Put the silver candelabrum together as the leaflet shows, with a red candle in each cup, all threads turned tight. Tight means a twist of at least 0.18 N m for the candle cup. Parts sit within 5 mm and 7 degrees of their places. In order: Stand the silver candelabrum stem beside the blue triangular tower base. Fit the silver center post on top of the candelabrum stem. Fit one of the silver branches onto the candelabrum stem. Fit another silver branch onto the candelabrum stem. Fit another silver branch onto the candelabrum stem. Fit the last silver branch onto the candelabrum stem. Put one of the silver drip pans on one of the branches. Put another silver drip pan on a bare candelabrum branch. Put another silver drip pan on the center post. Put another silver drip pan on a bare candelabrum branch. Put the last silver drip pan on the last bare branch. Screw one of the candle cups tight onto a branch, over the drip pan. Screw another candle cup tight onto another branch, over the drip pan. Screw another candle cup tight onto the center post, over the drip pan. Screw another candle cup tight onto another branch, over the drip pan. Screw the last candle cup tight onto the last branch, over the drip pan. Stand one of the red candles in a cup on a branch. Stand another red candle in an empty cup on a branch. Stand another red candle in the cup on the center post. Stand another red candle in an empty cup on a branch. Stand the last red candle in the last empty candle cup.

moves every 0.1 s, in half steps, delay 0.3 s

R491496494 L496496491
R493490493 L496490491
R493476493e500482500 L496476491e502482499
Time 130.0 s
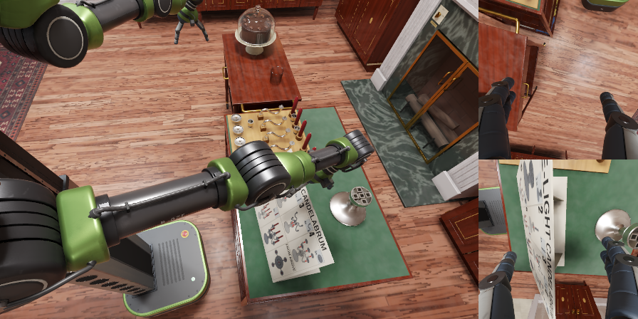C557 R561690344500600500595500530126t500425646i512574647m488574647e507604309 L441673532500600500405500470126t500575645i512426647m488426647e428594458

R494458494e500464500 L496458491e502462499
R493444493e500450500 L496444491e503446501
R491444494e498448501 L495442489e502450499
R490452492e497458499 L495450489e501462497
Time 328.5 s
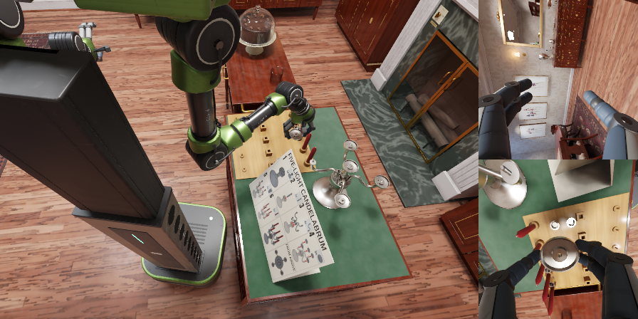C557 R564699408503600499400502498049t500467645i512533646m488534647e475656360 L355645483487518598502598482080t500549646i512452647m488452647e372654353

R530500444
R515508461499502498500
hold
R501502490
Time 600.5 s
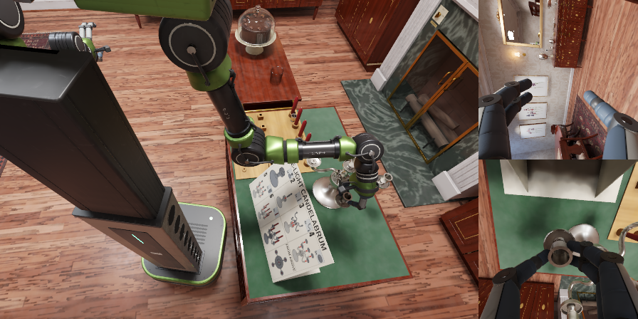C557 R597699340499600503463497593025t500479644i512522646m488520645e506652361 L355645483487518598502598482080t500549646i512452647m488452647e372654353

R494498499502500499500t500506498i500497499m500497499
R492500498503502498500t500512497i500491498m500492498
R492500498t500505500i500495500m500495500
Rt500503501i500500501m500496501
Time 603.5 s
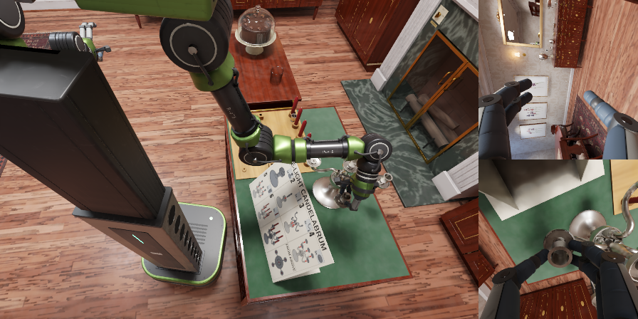C557 R596699340500600503508496600028t500478644i512525646m488521646e512650360 L355645483487518598502598482080t500549646i512452647m488452647e372654353

hold
hold
R497476499
R497454502500498500500
R494442521500492500500
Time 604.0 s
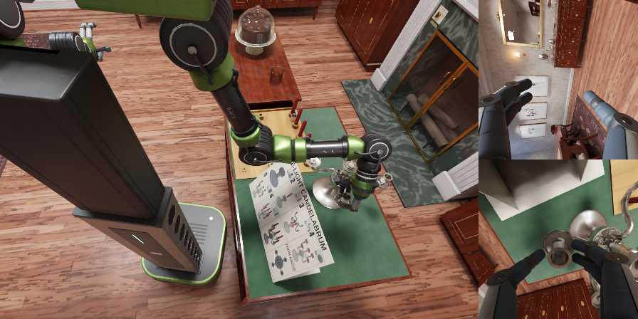C557 R596699340500600503509497600040t500471645i512528646m488528646e512650361 L355645483487518598502598482080t500549646i512452647m488452647e372654353

R491448547498482501500t500498500i500502500m500502500
R485466582496470501500
R481486611493458500500
R477500628490452499500
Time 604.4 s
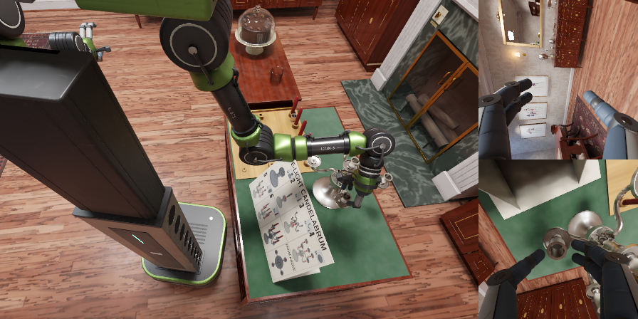C557 R596692343500600503504497600041t500471645i512528646m488528646e512650361 L355645483487518598502598482080t500549646i512452647m488452647e372654353

R477508635489448498500
R476514636491448497500
R476516636492448496500
R476518636493448497500
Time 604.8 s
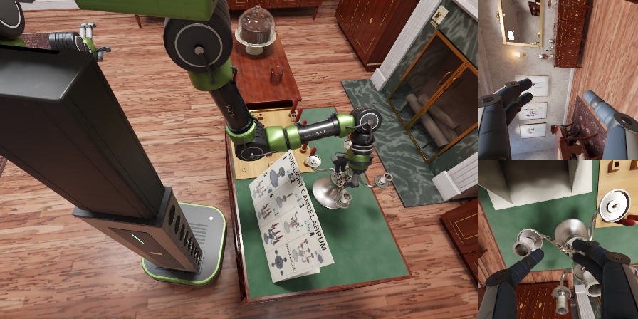C557 R593691363500600498479502598044t500469645i512530646m488530646e506652367 L355646483487518597502598482080t500549646i512452647m488452647e372654353

R476518636492448496500
R476520636494448494500
R476520636494448494500
R476520636494448494500
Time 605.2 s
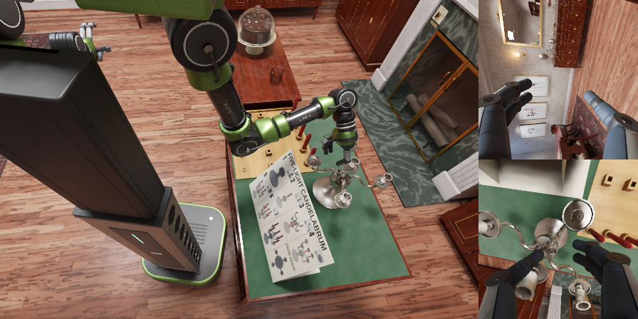C557 R590694385504600493451508587044t500469645i512530646m488530646e500653372 L355646483487518597502598482080t500549646i512452647m488452647e372654354

R476520636496448493500
R476522636496448493500
R474524635496448491500
R476526634496448491500
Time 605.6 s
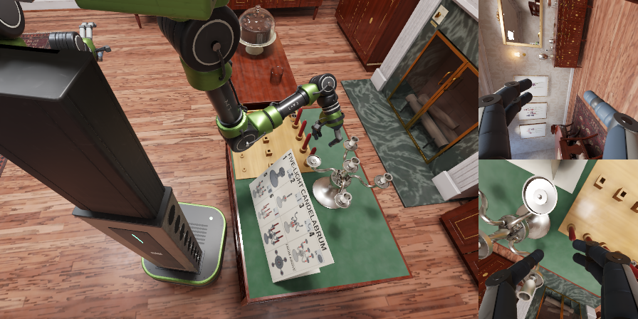C557 R586697408509599490428514568044t500469645i512530646m488530646e498653376 L355646483487518597502598482080t500549646i512452647m488452647e372654353

R476526634498448489500
R476528634499446491500
R476530634499446491500
R478530633499446491500
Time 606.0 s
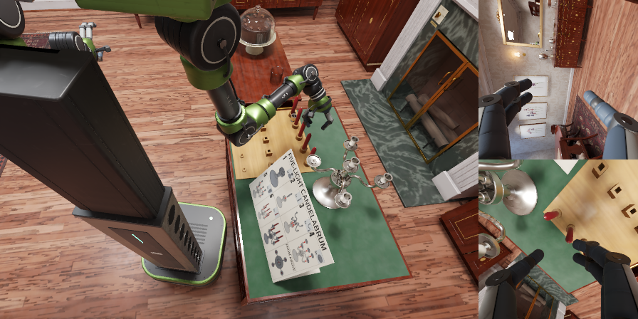C557 R582702431517598491412520544044t500469645i512530646m488530646e497652382 L355646483487518597502598482080t500549646i512452647m488452647e372654353

R477530631501448490500
R478532625501450490500
R479532620502452492500
R482530606502456492500
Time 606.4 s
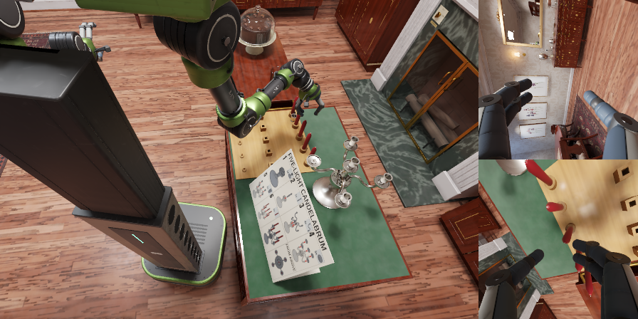C557 R579707453524597495404525515044t500469645i512530646m488530646e498650389 L355646483487518597502598482080t500549646i512452647m488452647e372654353

R484526592503462493500
R487522571504470495500
R492516553502478496500
R494510531503486498500
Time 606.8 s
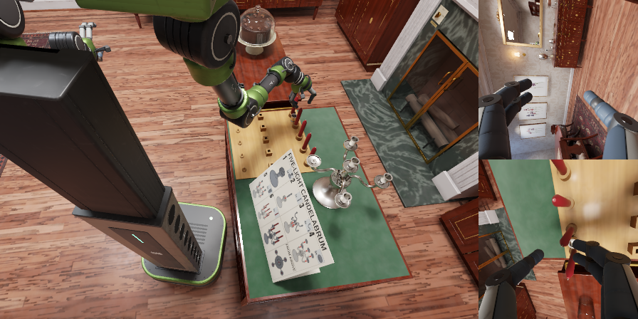C557 R576712472529596502405529490044t500469645i512530646m488530646e499647396 L355646483487518597502598482080t500549646i512452647m488452647e372654353

hold
hold
R497498499500500500500
R499498498
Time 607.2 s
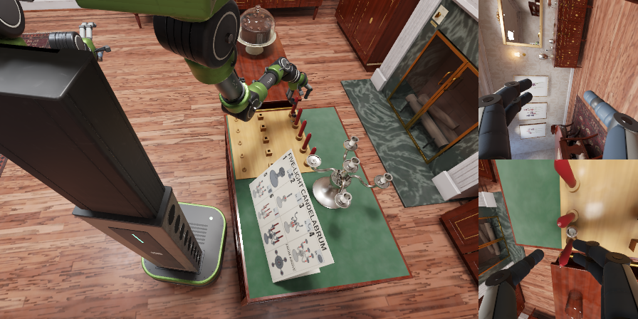C557 R575715480530595506407531481044t500469645i512530646m488530646e500646400 L355646483487518597502598482080t500549646i512452647m488452647e372654353

hold
hold
R499502498 L499502498
R499514498e500516500 L499514498e499516503
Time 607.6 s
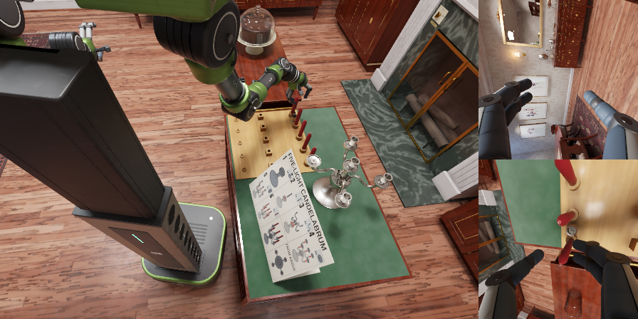C557 R575715480530595506407531481044t500469645i512530646m488530646e500646400 L355646483487518597502598482080t500549646i512452647m488452647e372654353

R499530498e500534500 L498532497e499534503
R498550497e500548500 L498550497e500550500
R499562498e502552503 L499564498e501554497
R499564498e502554503 L499564498e501554497
R499558498e501554502 L499560498e499556498
